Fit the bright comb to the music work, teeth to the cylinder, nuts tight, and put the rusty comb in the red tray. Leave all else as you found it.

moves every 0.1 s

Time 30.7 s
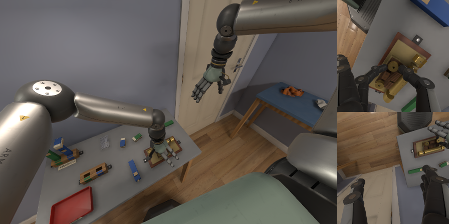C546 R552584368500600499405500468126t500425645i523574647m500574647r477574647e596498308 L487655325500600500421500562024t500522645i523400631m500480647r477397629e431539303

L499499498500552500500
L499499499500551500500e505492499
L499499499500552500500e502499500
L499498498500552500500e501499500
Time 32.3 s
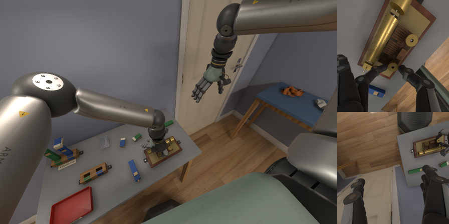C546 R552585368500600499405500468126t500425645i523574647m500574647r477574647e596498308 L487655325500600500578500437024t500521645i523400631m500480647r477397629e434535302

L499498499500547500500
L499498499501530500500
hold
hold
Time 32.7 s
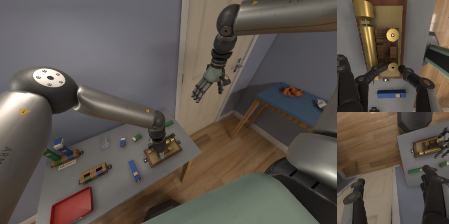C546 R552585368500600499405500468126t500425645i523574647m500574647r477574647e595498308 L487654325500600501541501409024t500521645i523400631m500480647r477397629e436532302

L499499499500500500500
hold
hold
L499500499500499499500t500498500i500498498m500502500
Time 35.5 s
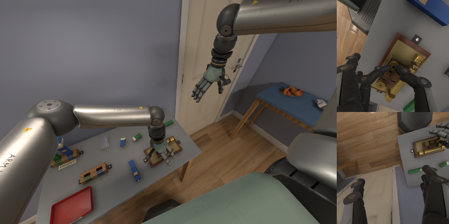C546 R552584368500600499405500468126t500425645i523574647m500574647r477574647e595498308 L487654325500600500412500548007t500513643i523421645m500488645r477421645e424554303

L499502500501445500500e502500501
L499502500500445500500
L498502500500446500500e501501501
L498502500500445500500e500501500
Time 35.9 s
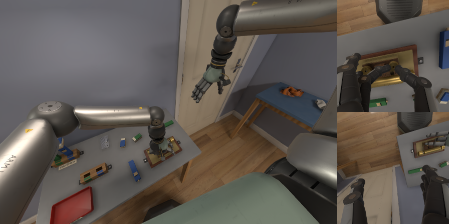C546 R552585368500600499405500468126t500425645i523574647m500574647r477574647e595498308 L487654325501600500403501478007t500513643i523422645m500488645r477422645e424554303

L498502500500445501500e502500500
L498502499500445501500e502502500
L498502499500445501500
L497502498500445500500e497513499
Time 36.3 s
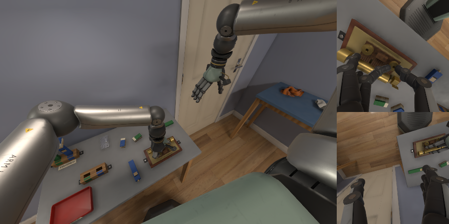C546 R552585368500600499405500468126t500425645i523574647m500574647r477574647e595498308 L487654325500600500460500408007t500513643i523422645m500488645r477422645e424556302

L497502498500449500500e499505500
L498502498500468500500
hold
hold
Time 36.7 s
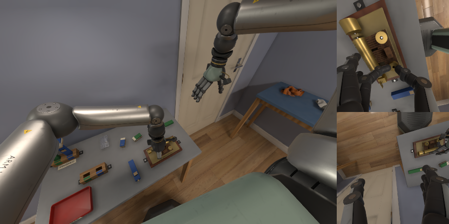C546 R552584368500600499405499468126t500425645i523574647m500574647r477574647e595497308 L487653326501600500508500400007t500513643i523422645m500488645r477422645e423556302

hold
L499502497500502500500t500494498i500498499m500512495r500498499
L499501497500507500500t500501500i500489494m500503498r500489494
L499501497500525500500t500508502i500482489m500493501r500483490e505491502
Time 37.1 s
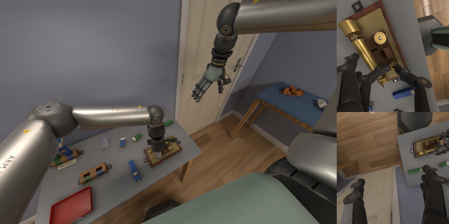C546 R552584368500600499405500468126t500425645i523574647m500574647r477574647e595497308 L487653325501600500499500400007t500513643i523417642m500488645r477416642e423556302

L499501497500544500500t500511502i500482488m500490502
L499500497500553500500t500513502i500487491m500488502r500487491
L499499498500554500500t500511502i500491493m500493501r500490493e506484502
L500498499500554500500t500505501i500494495m500497500r500492494
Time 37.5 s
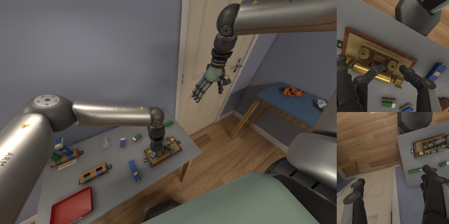C546 R552584368500600499405500468126t500425645i523574647m500574647r477574647e596498308 L487654325500600500437500422028t500524645i523401632m500478646r477402633e425550303

L500499499500555500500t500501500
L500500499500554500500t500499500e509483501
L499500499501554499500
L500501499500554499500t500499500e511485500
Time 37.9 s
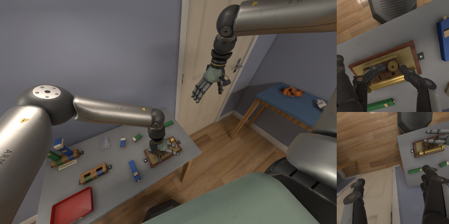C546 R552585368500600499405500468126t500425645i523574647m500574647r477574647e596498308 L487655325500600500400500504030t500525645i523398629m500477646r477397629e428543303

L500502498500554500500
L499501499500554500500e513484499
L499500499500554500500e508489499
L499501499500553499500
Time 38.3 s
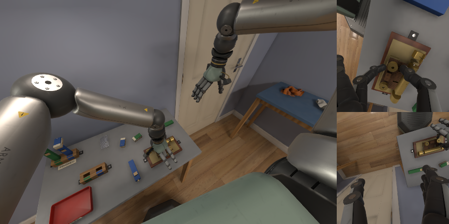C546 R552584368500600499405499468126t500425645i523574647m500574647r477574647e595497308 L487654325500600500435500576029t500525645i523397629m500477646r477398629e433536302

L500501498500553499500e502503501
L500501499501553500500e497506501
L499501499501552500500e501505501
L499501499500539500500
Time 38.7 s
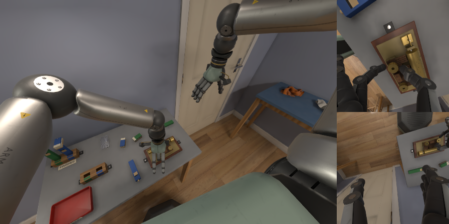C546 R552584368500600499405500468126t500425645i523574647m500574647r477574647e596498308 L487656325500600500506500600029t500525645i523397629m500477646r477398629e433537302

L500501499500524500500e501500500
L500500498500511500500
hold
L499499499
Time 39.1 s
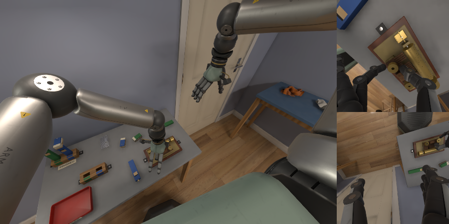C546 R552584368500600499405500468126t500425645i523574647m500574647r477574647e595497308 L487655325500600500521500598029t500525645i523397629m500477646r477398629e434536303

L499500499500500500500
hold
Lt500498500m500501500
L499499499500499500500t500495500m500504500
L499499499500498500500t500495500
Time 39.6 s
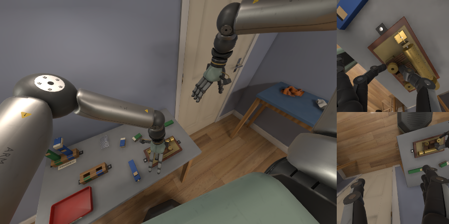C546 R552584368500600499405500468126t500425645i523574647m500574647r477574647e595497308 L487655325500600500521500598025t500522645i523397629m500479646r477398629e434536303

Lt500495500m500504500
L499500499500498499500t500495500m500504500
L499500498500494500500t500499500m500505500
L499499498500487500500t500497499i500501501m500505499
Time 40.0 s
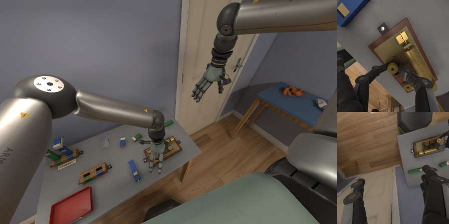C546 R552584368500600499405500468126t500425645i523574647m500574647r477574647e595497308 L487655325500600500516500599021t500520645i523397629m500481647r477398629e433537303

L500499498500476500500t500490496i500504503m500514494r500503502
L499500499501466500500t500483493i500506505m500522490r500506505
L499500499501461500500t500482492i500506505m500524489r500508507
L499499499500460500500t500482493i500506505r500507505
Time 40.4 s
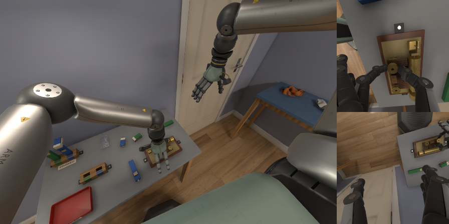C546 R552584368500600499405500468126t500425645i523574647m500574647r477574647e596497308 L487656325500600500463500593017t500518644i523403634m500483646r477406636e429542303

L500499499500461500500t500483493i500506505m500524489r500505503
L500499499500461500500i500507505r500504502e497512500
L499499499500461500500i500507504r500506504
L499499499500460500500i500507504r500507504
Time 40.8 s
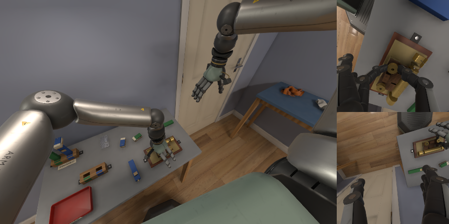C546 R552584368500600499405499468126t500425645i523574647m500574647r477574647e596497308 L487655325500600500422500562017t500518644i523410639m500483646r477411639e426547303

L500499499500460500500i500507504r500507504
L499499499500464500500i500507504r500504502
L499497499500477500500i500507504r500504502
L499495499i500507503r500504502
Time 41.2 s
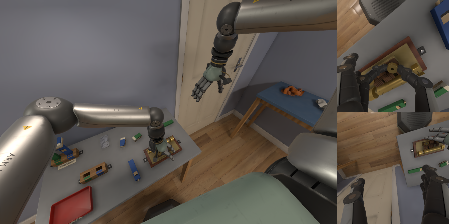C546 R552584368500600499405500468126t500425645i523574647m500574647r477574647e596497308 L487655325501600500401501517017t500518644i523418643m500483646r477417643e424552303

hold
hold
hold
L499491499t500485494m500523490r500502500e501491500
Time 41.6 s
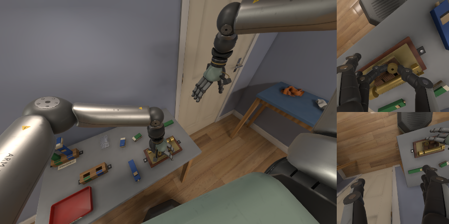C546 R552584368500600499405500468126t500425645i523574647m500574647r477574647e595497308 L487654325501600500401501516017t500518644i523423645m500483646r477421645e424551302

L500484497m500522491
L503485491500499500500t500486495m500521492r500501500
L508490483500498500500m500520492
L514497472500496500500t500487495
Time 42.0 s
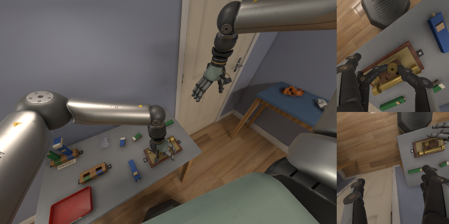C546 R552583368500600499405500468126t500425645i523574647m500574647r477574647e595497308 L488648322501600500401501515017t500518644i523423645m500482646r477422645e424547302

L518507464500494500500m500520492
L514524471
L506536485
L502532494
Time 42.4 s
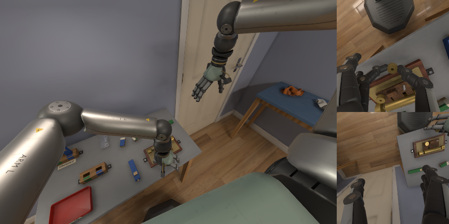C546 R552583368500600499405499468126t500425645i523574647m500574647r477574647e595497308 L494660310500600500400500509018t500518644i523423645m500482646r477422645e428555303

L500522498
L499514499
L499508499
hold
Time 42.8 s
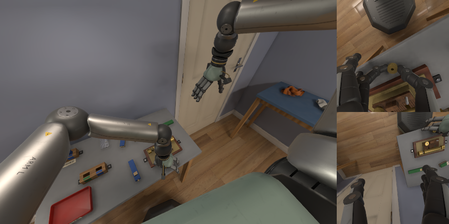C546 R552583368500600499405500468126t500425645i523574647m500574647r477574647e595497308 L494666310500600500400500510017t500518644i523423645m500482646r477422645e429560303

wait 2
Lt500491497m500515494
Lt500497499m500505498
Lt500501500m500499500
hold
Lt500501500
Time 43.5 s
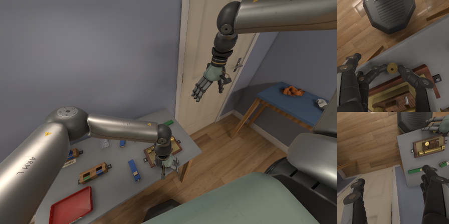C546 R552583368500600499405500468126t500425645i523574647m500574647r477574647e595497308 L494665310500600500400500510021t500519645i523423645m500480647r477422645e429560303

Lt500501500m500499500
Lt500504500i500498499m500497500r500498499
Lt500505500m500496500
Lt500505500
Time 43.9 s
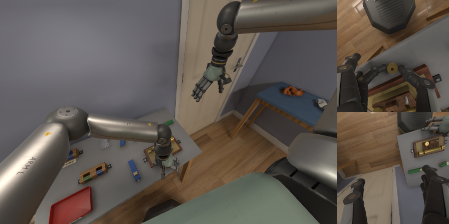C546 R552583368500600499405500468126t500425645i523574647m500574647r477574647e595497308 L494665310500600500400500510025t500521644i523422644m500478646r477421644e429560303

Lt500504500m500497500
Lt500503500
hold
L500499499
L500497499t500498500i500477486m500505499r500478486
L500494499t500492498i500482489m500512496r500482490
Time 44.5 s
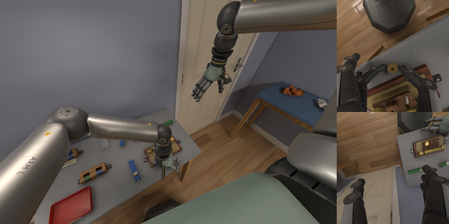C546 R552583368500600499405500468126t500425645i523574647m500574647r477574647e595497308 L494665310500600500400500510031t500525644i523417642m500476646r477417642e429560303

L499485499t500488497i500492496m500519494r500492496
L499476499t500501501i500491493m500497501r500492493
L500468500
Re497500502 L501464502500502500500e501469501
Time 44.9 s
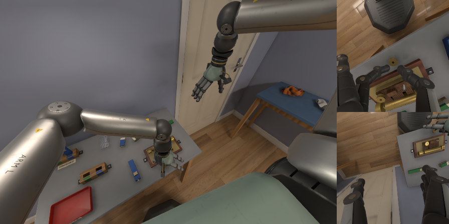C546 R552583368500600499405500468126t500425645i523574647m500574647r477574647e595497308 L494658310500600500400500510015t500519643i523402633m500486644r477403634e427554303

L502474506500510500500e507465501
L504486510500520500500r500498499e512476500
L505494513500529500500
L505497515500535500500
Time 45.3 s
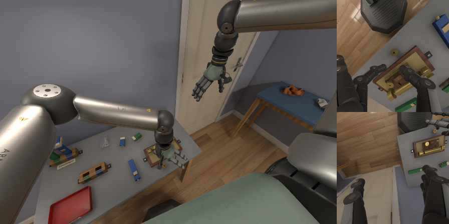C546 R552582368500600499405499468126t500425645i523574647m500574647r477574647e595496307 L496647315500600500407500537028t500524645i523397629m500478646r477397628e431542303

L505498518500537500500e512494501
L505499519500538500500e514495501
L507499518500538500500
L507499518501537500500
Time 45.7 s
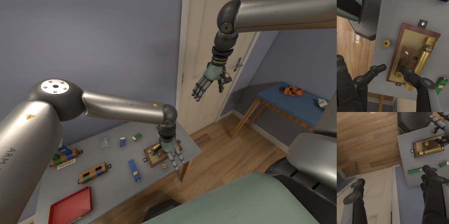C546 R552582368500600499405500468126t500425645i523574647m500574647r477574647e595496307 L498647322500600499436501577028t500524645i523397629m500478646r477397629e437539303

L507499518501536499500
L506499517500534499500
L504499512500533500500e513498500
L502501507501531500500e506504501
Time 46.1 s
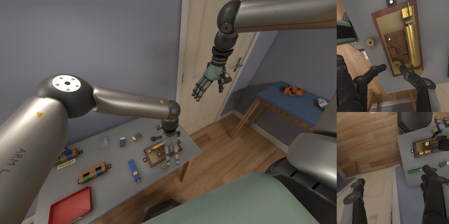C546 R552583368500600499405500468126t500425645i523574647m500574647r477574647e595497307 L501647331500600499490501600028t500524645i523397629m500478646r477397629e444537303

L502506505501528500500e503512502
L502510505501524500500e505517502
L501507503500514500500e504511501
L500503500
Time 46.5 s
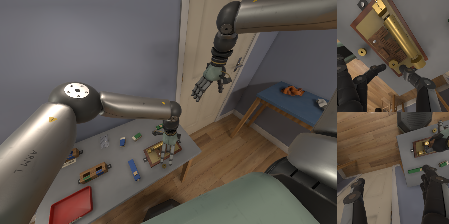C546 R552583368500600499405500468126t500425645i523574647m500574647r477574647e595497307 L503651333500600500524500597028t500524645i523397629m500478646r477397629e445542303

L499500499500501500500
hold
hold
hold
hold
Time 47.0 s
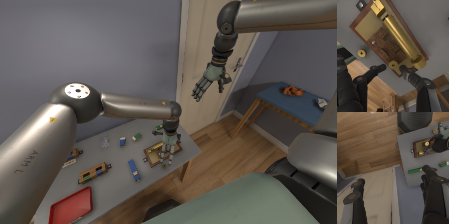C546 R552583368500600499405500468126t500425645i523574647m500574647r477574647e595497307 L502651334500600500525500597028t500524645i523397629m500478646r477397629e445542304

L500503499
L500507499
L499508499
L499507499
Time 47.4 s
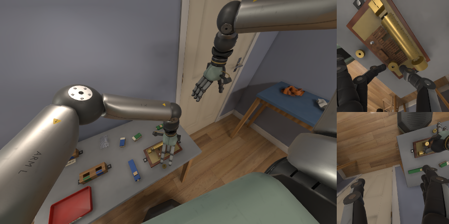C546 R552583368500600499405500468126t500425645i523574647m500574647r477574647e595497307 L503653334500600500525500597028t500524645i523397629m500478646r477397629e446544304

L499505498
hold
hold
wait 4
L500499499t500496500m500503500
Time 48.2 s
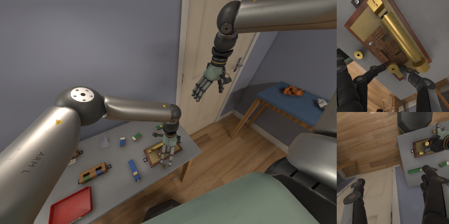C546 R552583368500600499405500468126t500425645i523574647m500574647r477574647e595497307 L502655334500600500525500597028t500524645i523397629m500478646r477397629e446545304

L500499499501499500500t500495500m500504500
Lt500495500
L500500499500499499500t500495500m500504500
L500500499500498499500t500499500m500504501
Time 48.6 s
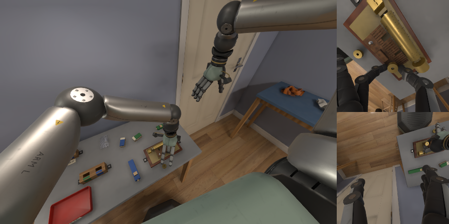C546 R552583368500600499405500468126t500425645i523574647m500574647r477574647e595497307 L503655334501600500523500597021t500520645i523397629m500481647r477397629e446545304

L499499498500498500500t500493498m500509498
L499499498500494500500t500480491i500503502m500529486r500503503
L499499499500487500500t500467482i500506505m500544470r500506505
L499499499500474500500t500464478i500506505m500548464r500508506
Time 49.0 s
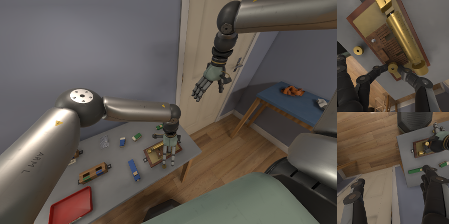C546 R552583368500600499405500468126t500425645i523574647m500574647r477574647e595497307 L503655334500600500513500599017t500518645i523400631m500483646r477400631e445546304

L500499499500462500500t500464478i500506505m500548464r500507505
L499499498500456500500i500506505r500506505
L499498498500455500500t500465479i500507505r500507504
L500498498500455500500i500507505r500507504
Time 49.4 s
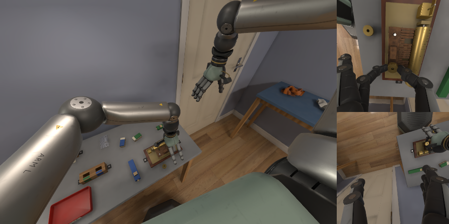C546 R552583368500600499405500468126t500425645i523574647m500574647r477574647e595497307 L503655334501600500445500583016t500517644i523408638m500483646r477410639e442553304

L500498498500455501500r500507504
L500498498500455501500i500505503r500507504e502507499
L500499498500458500500r500507504e502500500
L500499498501474500500r500507504
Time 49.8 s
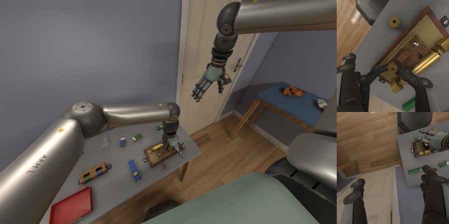C546 R552584368500600499405500468126t500425645i523574647m500574647r477574647e595497307 L503656334500600500408500539016t500517644i523414641m500483646r477417642e442557304

L500498498501491500500i500503501r500505503
hold
Li500503502
Lt500472486i500503501m500540476
Lt500490496i500501500m500515494r500499500
L500498498500501500500t500501500i500499499m500500501
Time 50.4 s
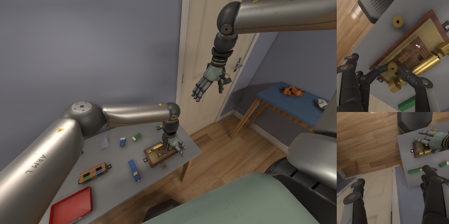C546 R552583368500600499405500468126t500425645i523574647m500574647r477574647e595497307 L503655334500600501405500532017t500518644i523419644m500483646r477421645e441557304

L500498498500502500500m500499500
L500498498500503500500
L500497498500509500500t500500499m500500499
L500496499500518500500t500501499i500499500m500498499
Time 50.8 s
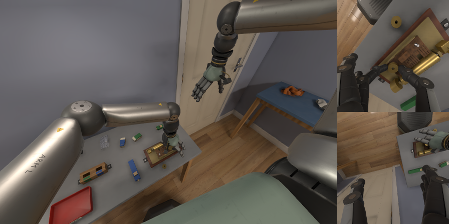C546 R552583368500600499405500468126t500425645i523574647m500574647r477574647e595497307 L503655334500600500408500538021t500521645i523417642m500481646r477420645e441556304

L500497499500531500500
L499498498500543500500
L499498498500549500500e507482501
L499498498500548500500
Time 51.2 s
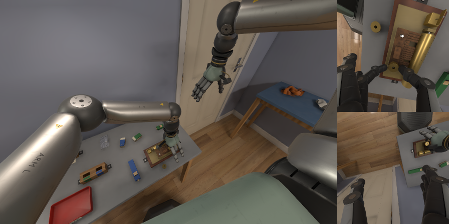C546 R552583368500600499405500468126t500425645i523574647m500574647r477574647e595497307 L503654333500600500445500583024t500522644i523416642m500480646r477420645e443550304

L499497499501549500500
L499497499500549499500e502491500
L498497499500550499500i500497498r500496497e503495499
L498498499500550500500t500500501i500490493m500500501r500491495e501498500
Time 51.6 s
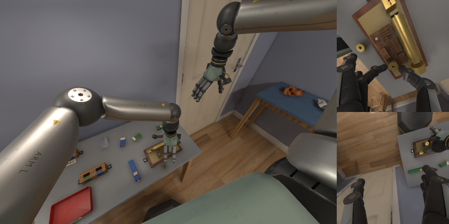C546 R552583368500600499405500468126t500425645i523574647m500574647r477574647e595497307 L503653334500600500516500599024t500522644i523415642m500480646r477420645e445544304

L499497499501549500500t500501501i500488492r500484489e501501500
L499497499501549500500i500487491m500499501r500485489e501498500
L499499498500550500500i500490493r500488491e501500500
L500499499500550500500i500494495r500491493e502502500
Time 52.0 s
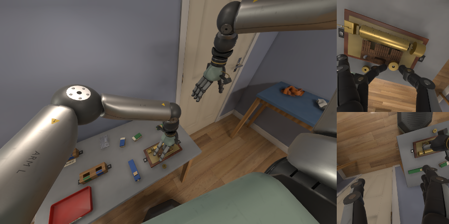C546 R552583368500600499405500468126t500425645i523574647m500574647r477574647e595497307 L502652334500600500579500561025t500522645i523401632m500479647r477404634e445544304

L499500500500550500500e503500500
L499501499500549500500i500497498r500497497e502503500
L499501499500549500500i500497497e498505501
L499501499500549499500i500498498e501503500
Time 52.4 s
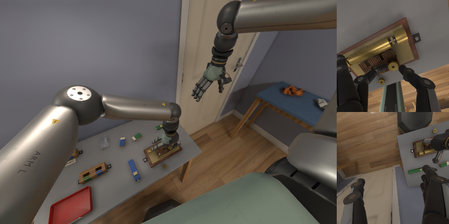C546 R552583368500600499405500468126t500425645i523574647m500574647r477574647e595497307 L502653334500600500600500490025t500523645i523399630m500479647r477398630e445544304

L499501500500549499500e502501500
L500501499500550500500e504498500
L500499499501550500500
L500499499501547500500
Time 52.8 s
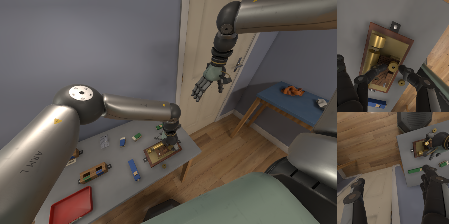C546 R552583368500600499405500468126t500425645i523574647m500574647r477574647e595497307 L502654334500600500566500425026t500523645i523398629m500479647r477398629e446543303

L500498498500528500500
L499499498500509500500
L499499499500501500500
hold
